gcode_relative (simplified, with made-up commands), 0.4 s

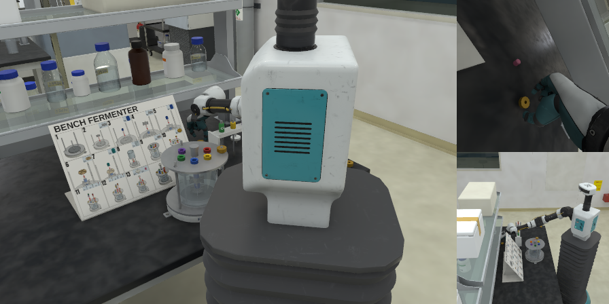R 380 -746 41, -9 -21 -97, 91 -42 0, 28, tips 15 17 124, 15 77 125, 6 43 74, -10 40 66, -22 39 59. Base. Camera -28 628 710, 18 -87 -46, -98 -19 -4

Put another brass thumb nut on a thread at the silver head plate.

G91 G1 X2.1 Y-0.9 Z-11.7
